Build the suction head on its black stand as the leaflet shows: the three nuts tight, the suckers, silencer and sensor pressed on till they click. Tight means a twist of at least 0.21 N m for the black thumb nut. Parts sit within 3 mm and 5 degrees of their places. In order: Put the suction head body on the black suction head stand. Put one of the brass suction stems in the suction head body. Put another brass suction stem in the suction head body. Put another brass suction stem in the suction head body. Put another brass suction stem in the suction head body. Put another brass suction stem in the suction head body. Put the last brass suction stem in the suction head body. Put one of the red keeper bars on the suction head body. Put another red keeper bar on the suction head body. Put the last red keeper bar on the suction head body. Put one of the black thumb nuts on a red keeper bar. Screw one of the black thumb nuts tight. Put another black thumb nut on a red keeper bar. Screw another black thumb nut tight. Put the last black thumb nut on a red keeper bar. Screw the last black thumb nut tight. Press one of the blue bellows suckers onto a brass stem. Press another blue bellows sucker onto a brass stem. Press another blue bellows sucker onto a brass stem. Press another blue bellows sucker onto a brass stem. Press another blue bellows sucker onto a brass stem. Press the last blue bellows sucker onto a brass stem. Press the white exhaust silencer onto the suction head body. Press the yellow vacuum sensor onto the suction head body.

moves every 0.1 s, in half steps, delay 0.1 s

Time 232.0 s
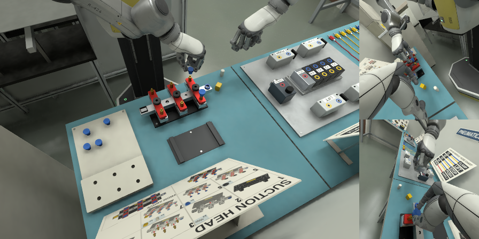C559 R511627380501600500600499492007t516534633i517566635m507548568r489547560e414527364 L560623402500600500590500543028t515480622i516418623m507453580r489457571e605591491

R493512498500500494500t501517494
R495508497t501517494
R498506501t501517495
R501506502t501517495
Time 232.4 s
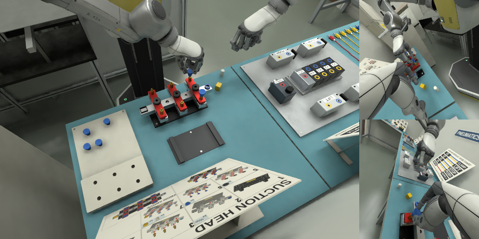C559 R511630379503600500600497492007t516534633i517566635m507548568r489547560e412532359 L560623401500600500590500543028t515480622i516418623m507453580r489457571e605591491

R501504502t501517495
R498504501t501517494
Rt501518494
Rt501518494
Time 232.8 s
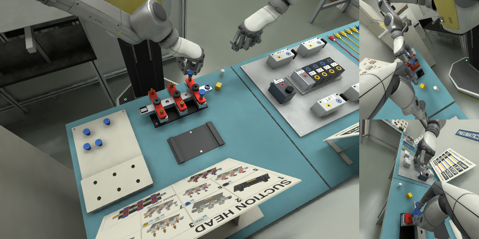C559 R511631379503600500600497492007t516534633i517566635m507548568r489547560e413533359 L560623402500600500590500543028t515480622i516418623m507453580r489457571e605591491

Rt501517494
Rt501517494
Rt501517494
R498500501t501517495
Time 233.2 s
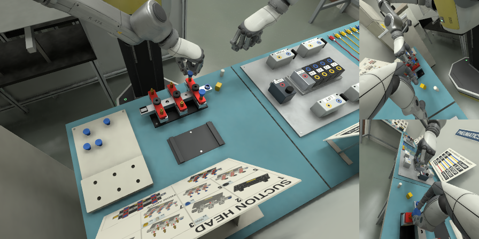C559 R511631379503600500600497492007t516534633i517566635m507548568r489547560e413533359 L560623402500600500590500543028t515480622i516418623m507453580r489457571e605591491

R496504501t501517495
R497506503t501517495
R499506503t501517494
R498506501t501518494
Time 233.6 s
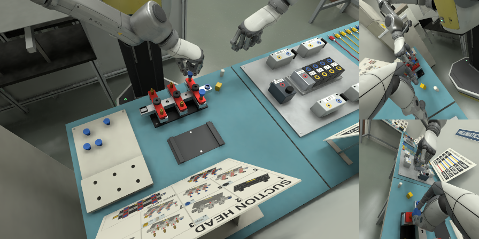C559 R511632379503600500600497492007t516534633i517566635m507548568r489547560e413535358 L560623402500600500590500543028t515480622i516418623m507453580r489457571e605591491

Rt501518494
R498502501t501517495
R498496501t501517495
R498494501t501517495
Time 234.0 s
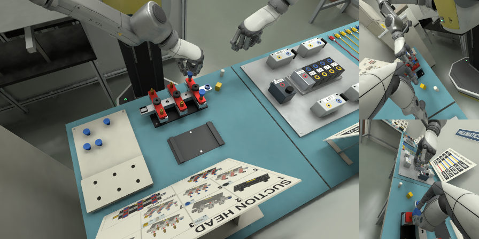C559 R511632379503600500600497492007t516534633i517566635m507548568r489547560e413534358 L560623402500600500590500543028t515480622i516418623m507453580r489457571e605591491

Rt501518494
Rt501518494
Rt501518494
Rt501518494
Rt500509498i501492498
R498494501t500501500i500499500
Rt500499500i500501500
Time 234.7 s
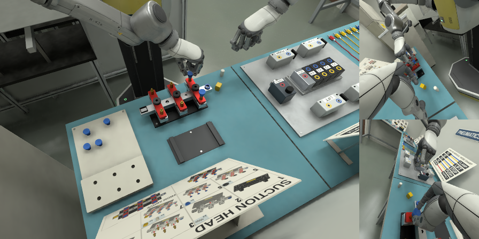C559 R511631379503600500600497492009t516533634i517567635m507548568r489547560e413534358 L560623402500600500590500543028t515480622i516418623m507453580r489457571e605591491

hold
R496496501t500500499i500501499
Rt500500499i500501500
R497490503t499496500i500505500m500500501r500500501
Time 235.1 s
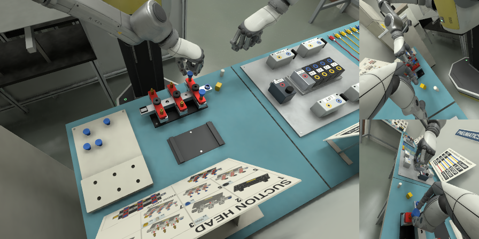C559 R511631379503600500600497492012t515531633i517569635m507548568r489547560e412534358 L560623402500600500590500543028t515480622i516418623m507453580r489457571e605591491

R496476501t499491500i500509500m500500502r500498505
R481466493t499491501i500510501m500499508r501497507
R452464482m500498508r501497507
R427476469i500504500m500499508r500499506
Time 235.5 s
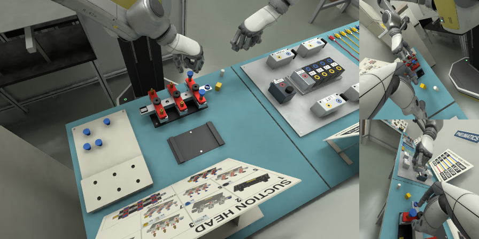C559 R505624376504600499600496492025t514522634i517579636m507547576r490543568e406527362 L560623402500600500590500543028t515480622i516418623m507453580r489457571e605591491

R409496457501500502500t500499500m499500505
R401512454t500499500
R401518454r500500501
R401520454m500500501
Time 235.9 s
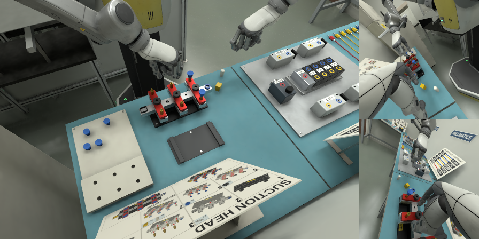C559 R487626367503600500600497492027t514521634i517581635m506547580r489543571e386528362 L560623402500600500590500543028t515480622i516418623m507453580r489457571e605591491

R401522454499500504500r500500501
R401522454
R401520454
R411518459
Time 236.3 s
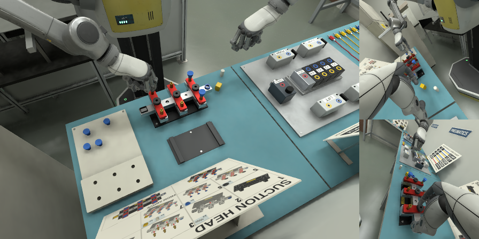C559 R463631356503600499600497491027t514521634i517581635m506547580r489543571e369529367 L560623402500600500590500543028t515480622i516418623m507453580r489457571e605591491

R428516466501500504500
R443512472
R447510473
R448512475
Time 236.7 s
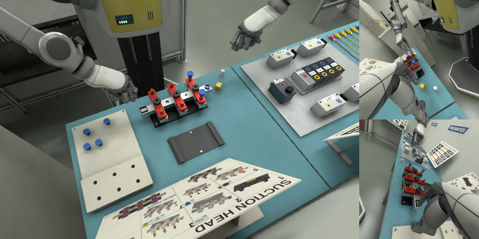C559 R451634349502600500600498491027t514521634i517581635m506547580r489543571e363527371 L560623402500600500590500543028t515480622i516418623m507453580r489457571e605591491

R451516478499500503500
R451518478e471516503
R452518480e445544499
R450532487501498504500e436562491
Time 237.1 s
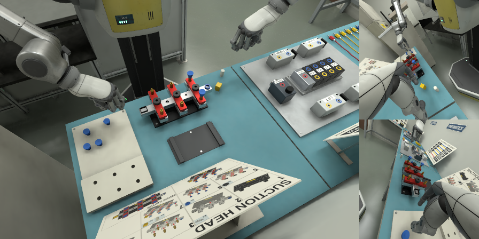C559 R443637345501600499600499491027t514521634i517581635m506547580r489543571e355531373 L560623402500600500590500543028t515480622i516418623m507453580r489457571e605591491

R453544485e448566487
R471540488e470550484
R488526495e488532487
R498512501e498514492
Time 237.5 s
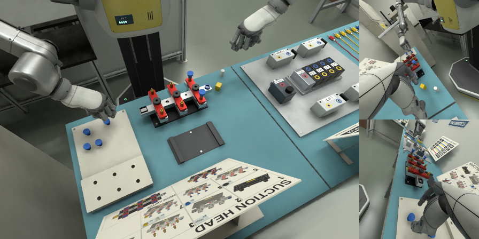C559 R436645342500600500600500492027t514521634i517581635m506547580r489543571e347541371 L559623401500600500590500543028t515480622i516418623m507453580r489457571e605591491

Re501506496
hold
hold
hold
hold
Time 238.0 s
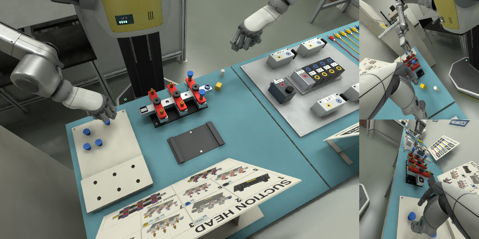C559 R436646343500600500600500492027t514521634i517581635m506547580r489543571e347542370 L560623402500600500590500543028t515480622i516418623m507453580r489457571e605591491

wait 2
R501500504
hold
R499500503
hold
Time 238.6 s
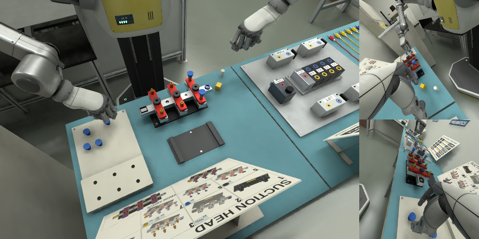C559 R437646343500600500600500492027t514521634i517581635m506547580r489543571e347542370 L560623402500600500590500543028t515480622i516418623m507453580r489457571e605591491

Rt500501500
R498508501t501505500i500497500e498514492
R498522501t501508500i499493500e489534487
R496530501t502510500i500490500e485546486
R496530501t502511500i500489500e483548486
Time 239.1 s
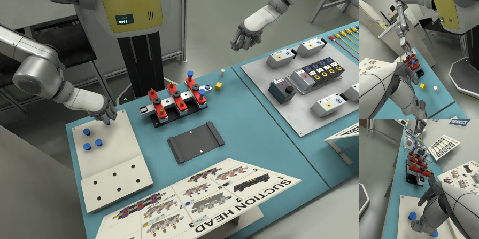C559 R436650343500600500600500492017t515528634i516575635m507547580r489543571e345548368 L560623402500600500590500543028t515480622i516418623m507453580r489457571e605591491

R498520501t500503500i500495500e486538490
R498510501t500505499i500495499m500500499r500500499e490526495
R499506503t501512496i502488496m500500497r500500497e495514497
Rt502520494i503481494m500500496e499506498
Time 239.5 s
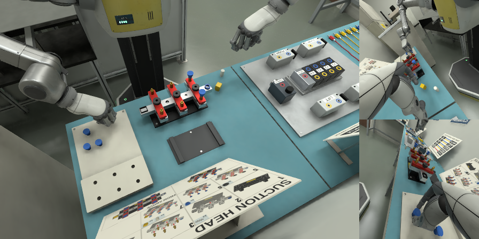C559 R436653342500600500600500492007t516534634i517568635m507547579r489543570e342554367 L560623402500600500590500543028t515480622i516418623m507453580r489457571e605591491

Rt501518494r500500497
Rt501517495m500500497r500500497
Rt501517494m500500497r500500497
Rt501517494m500500497r500500497
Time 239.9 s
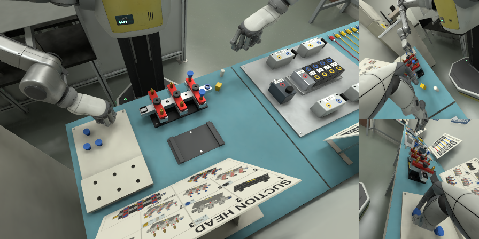C559 R436654342500600500600500492006t516535634i517567635m507547575r489543566e342554367 L560623402500600500590500543028t515480622i516418623m507453580r489457571e605591491

R498498501t501517494m500500497r500501497
R501488502t501517494m500500497r500501497
R503476503t501517494m500500497r500501497e499492504
R523464505t501517494m500500497e504494499
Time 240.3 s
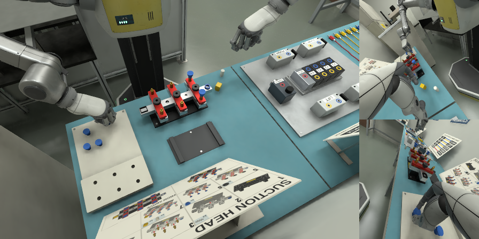C559 R437651342500600500600500492006t516535633i517568635m507547571r489545562e342553368 L560623402500600500590500543028t515480622i516418623m507453580r489457571e605591491

R547456508t501517494m500501497r500501498e523490486
R571452511t501517495
R588452512t501517495m500501499r500502499
R597454513t501517495
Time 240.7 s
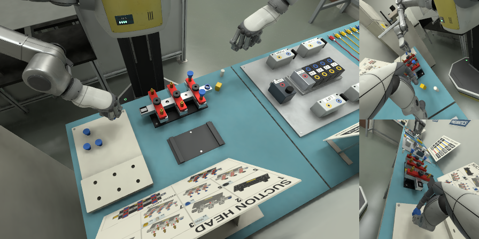C559 R448643344500600500600500492007t516535633i517567635m507548568r489546561e350550364 L560623402500600500590500543028t515480622i516418623m507453580r489457571e605591491

R599456515t501517494
R597456515t501517494e583476470
R597456515t501517494e586472475
R597454513t501517494e586474481
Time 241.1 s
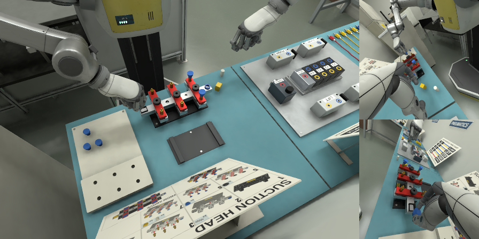C559 R473632347499600500600501492007t516535633i517568635m507548568r489547560e368544357 L560623402500600500590500543028t515480622i516418623m507453580r489457571e605591491

R597456513t501517494e588478485
R597458515t501517494e589478491
R595462516t501517494e590482493
R582482514t501517495e581496491
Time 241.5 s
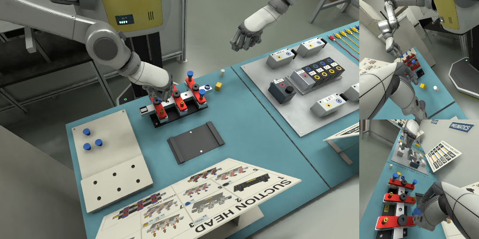C559 R492625349499600500600501492007t516535633i517568635m507548568r489547560e387539355 L560623402500600500590500543028t515480622i516418623m507453580r489457571e605591491

R566504509t501517495e568510489
R537518505t501517495
R511518503t501517494
R498512501t501517494
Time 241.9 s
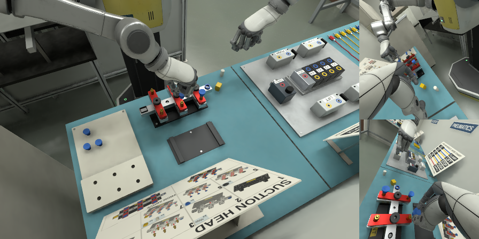C559 R504626351499600500600501492007t516535634i517568635m507548568r489547560e397541353 L560623402500600500590500543028t515480622i516418623m507453580r489457571e605591491

Rt501517494
Rt501517494
Rt501517494
Rt501517494
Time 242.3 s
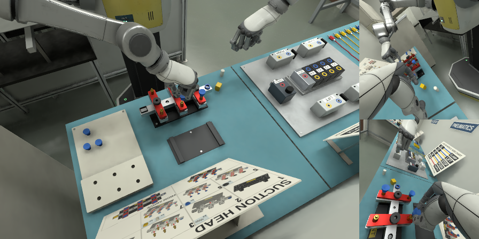C559 R504627351500600500600500492007t516535634i517568635m507548568r489547560e397542352 L560623402500600500590500543028t515480622i516418623m507453580r489457571e605591491

Rt501517494
Rt501517495
Rt501517495
Rt501517495
R494498502t501517494
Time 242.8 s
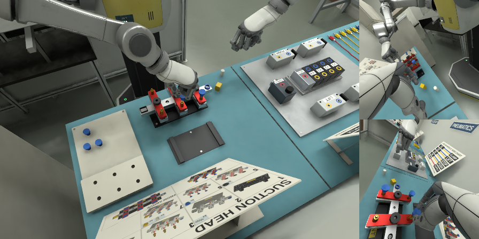C559 R504627351500600500600500492007t516535634i517568635m507548568r489547560e397542352 L560623402500600500590500543028t515480622i516418623m507453580r489457571e605591491

Rt501517494
Rt501517494
Rt501517494
Rt501517494
Rt501517494
Rt501517495
Rt501517495
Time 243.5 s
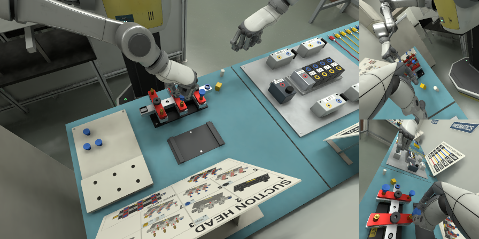C559 R504627351500600500600500492007t516535634i517568635m507548568r489547560e396542352 L560623402500600500590500543028t515480622i516418623m507453580r489457571e605591491

Rt501517495
Rt501517494
Rt501517494
Rt501517494
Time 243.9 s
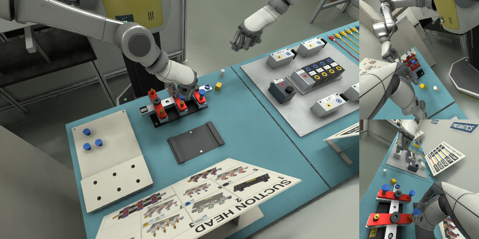C559 R504627351500600500600500492007t516535634i517568635m507548568r489547560e396542352 L560623402500600500590500543028t515480622i516418623m507453580r489457571e605591491

R496500501t501517494
R494508502504500499500t501517494
R494512502t501517494
R496510501501500497500t501517495
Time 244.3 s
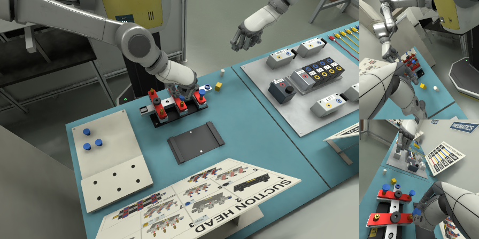C559 R503628351500600501600500492007t516535634i517568635m507548568r489547560e396543352 L560623402500600500590500543028t515480622i516418623m507453580r489457571e605591491

R498506501t501516495
R500506500t501516495
R500506500t501517494
R499504503t501517494
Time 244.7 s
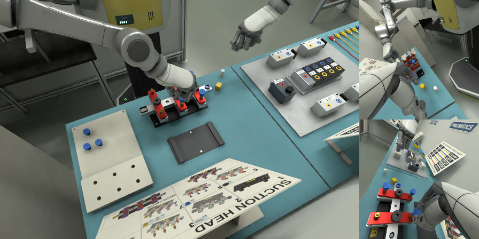C559 R504630351501600501600499492007t516535634i517567635m507548568r489547560e396545351 L560623402500600500590500543028t515480622i516418623m507453580r489457571e605591491

R497504503t501517494
Rt501517494
R498500501t501517495
Rt501517495
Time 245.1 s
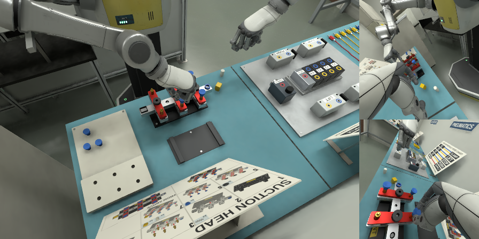C559 R504631351501600501600499492007t516535633i517567635m507548568r489547560e396546351 L560623402500600500590500543028t515480622i516418623m507453580r489457571e605591491

Rt501517495
Rt501517494
R498502501t502517494
R499506503t502517494
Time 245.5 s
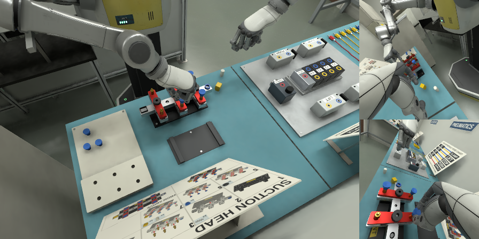C559 R504631351501600501600499492007t516535634i517567635m507548568r489547560e396546351 L560623402500600500590500543028t515480622i516418623m507453580r489457571e605591491

R499506503t501517494
R496506501t501517494
R498506501t502517494
R498504501t502517494
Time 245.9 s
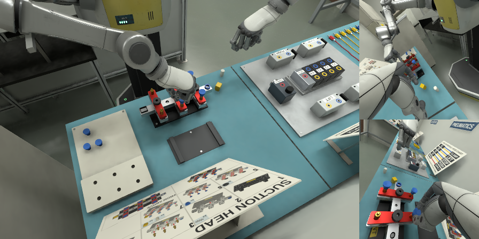C559 R504632351501600501600499492007t516535633i517567635m507548568r489547560e396547350 L560623402500600500590500543028t515480622i516418623m507453580r489457571e605591491

R498498501t502518494
R498494501t502518495
R498494501t502518495
Rt502518494
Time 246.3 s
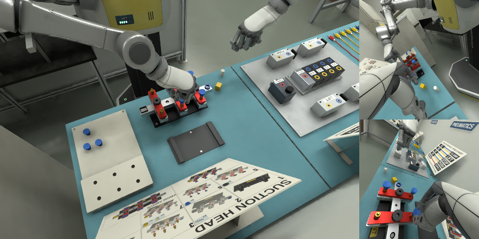C559 R504631351501600501600499492007t516534634i517567635m507548568r489547560e396546350 L560623402500600500590500543028t515480622i516418623m507453580r489457571e605591491

Rt502518494
Rt502518494
Rt501511497i501490497
R498494501t500502500i500498500
Rt500499500i500501500
hold
Rt500500499i500501499
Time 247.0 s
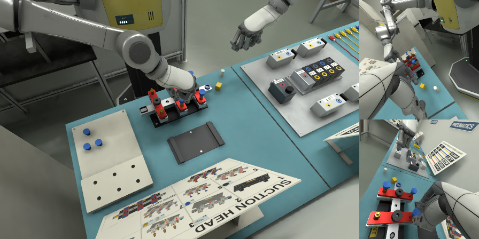C559 R504631350501600501600499492011t515532634i517569635m507548568r489547560e396546351 L560623402500600500590500543028t515480622i516418623m507453580r489457571e605591491

Rt500500499i500501500
R497492503t499497500i500504500
R497480503t499491500i500508500m500498503r500498504
R487472498500502500500t498489500i499510500m500499506r500499505e493474513
R465466488500508500500t499492500m500501508r500499506e472470517
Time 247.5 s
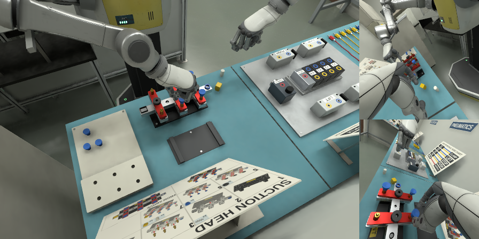C559 R503628350501600501600499492018t515527634i517575635m507547570r489546562e395543352 L560623402500600500590500543028t515480622i516418623m507453580r489457571e605591491

R441474479500514500500m500500507r500499506
R419494471500516500500m500500506r500499505
R409512466501518502500r500498504
R406522463501520502500r500499502
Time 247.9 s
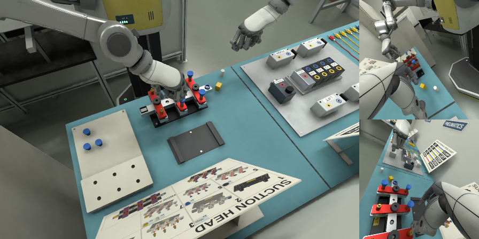C559 R487626344501600501598499480027t514521634i516580635m507547579r489544570e379542355 L560623402500600500590500543028t515480622i516418623m507453580r489457571e605591491

R407526464498520501500m500500501e422522512
R407526464498520501500e425522515
R409524466501520502500
R409524464501518502500
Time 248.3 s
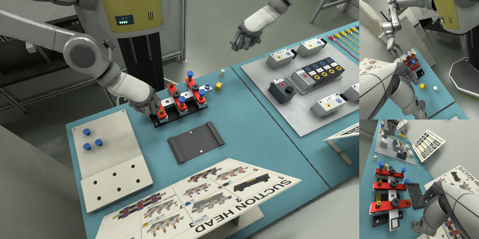C559 R468631336501600501594499465027t514521634i516580635m507547580r489543571e362547358 L560623402500600500590500543028t515480622i516418623m507453580r489457571e605591491

R407526464501518502500
R407526464498520501500
R409526464498520501500
R409528466501520502500e448518529
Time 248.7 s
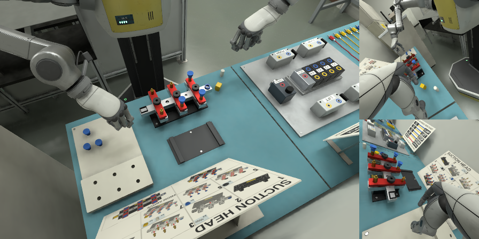C559 R448637328501600500588499452027t514521634i516580635m507547580r489543571e346554364 L560623402500600500590500543028t515480622i516418623m507453580r489457571e605591491

R419530469501518502500e458514526
R437532474499514503500
R457532482498508501500
R477524495500504500500
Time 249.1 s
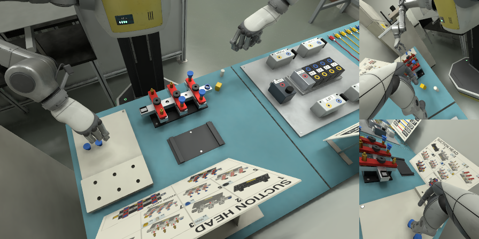C559 R435643322500600500583500444027t514521634i516580635m507547580r489543571e338558369 L560623402500600500590500543028t515480622i516418623m507453580r489457571e605591491

R492516501
hold
R501500502
hold
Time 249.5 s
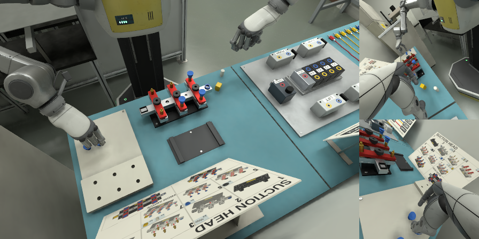C559 R433646322500600500582500443027t514521634i516580635m507547580r489543571e338559369 L560623402500600500590500543028t515480622i516418623m507453580r489457571e605591491

hold
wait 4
R501498502
hold
hold
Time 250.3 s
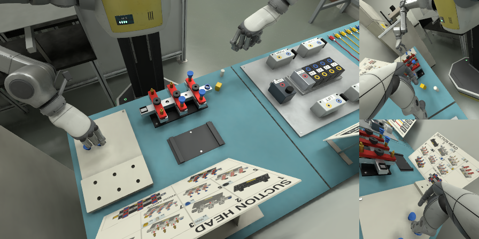C559 R434646322500600500582500443027t514521634i516580635m507547580r489543571e338559368 L560623402500600500590500543028t515480622i516418623m507453580r489457571e605591491

R498512501
R497526499t501504500i500497500
R497530499t501507500i500493500
R498528501t501510501i500490501
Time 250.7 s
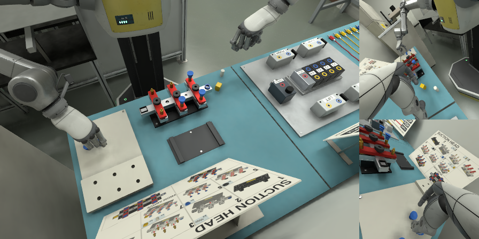C559 R434650321500600500582500443022t514524634i516577635m507547580r489543571e338562367 L560623402500600500590500543028t515480622i516418623m507453580r489457571e605591491

R499520503t501510501i500490501
R499510503t500504500i500495500
R497504503t501507498i501493498m500500499
Rt501514496i502486496m500500497r500500497
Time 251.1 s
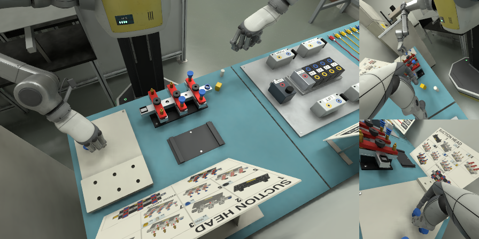C559 R433654322500600500582500443009t516532634i517568635m507547580r489543571e338565366 L560623402500600500590500543028t515480622i516418623m507453580r489457571e605591491

Rt502521493i503480493m500500496
Rt502520494r500500497
Rt501519494m500500497r500500497
Rt501519494m500500497r500500497
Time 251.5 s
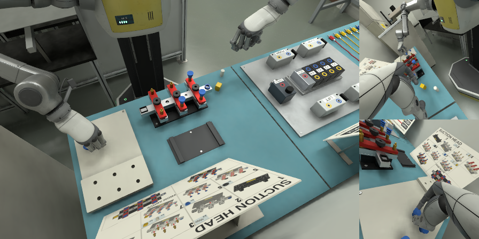C559 R433654322500600500582500443006t516534634i517566635m507547575r489544567e338565366 L560623402500600500590500543028t515480622i516418623m507453580r489457571e605591491

R500496500t501519494m500500497r500500497
R501486502t501519494m500500497r500501497
R502472506t501519494m500500497r500501497
R513458515500498500500t501519494m500500497r500501497
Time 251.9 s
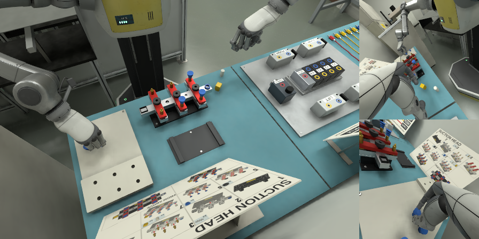C559 R434650322500600500582500443006t516534634i517566635m507547571r489544563e338563367 L560623402500600500590500543028t515480622i516418623m507453580r489457571e605591491

R530448528500496500500t501519494m500500497r500501498
R552450544500494500500t501519494m500501497r500501498e529464491
R567456559500492500500t501519494r500501499e540470481
R575462564500490500500t501519494r500501499
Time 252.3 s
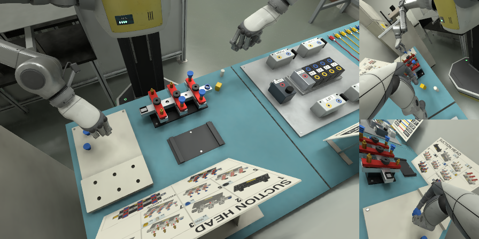C559 R446640332500600500585500447007t516534634i517566635m507548568r489546561e343557366 L560623402500600500590500543028t515480622i516418623m507453580r489457571e605591491

R577468566500490500500t501519494
R578472568500490500500t501519494
R578472568500490500500t501519494
R576472568502488499500t501519494
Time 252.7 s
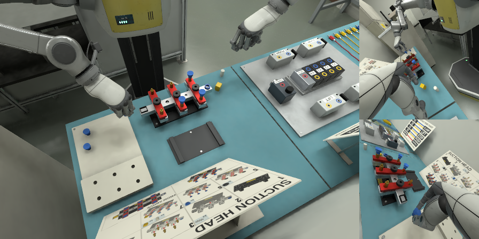C559 R461635344500600500588500453007t516534634i517566635m507548568r489546560e355554359 L560623402500600500590500543028t515480622i516418623m507453580r489457571e605591491

R577470566502488499500t501519494e576474474
R576470568500490500500t501519494e583470478
R576472568499490498500t501519494e582474480
R576474566499490498500t501519494
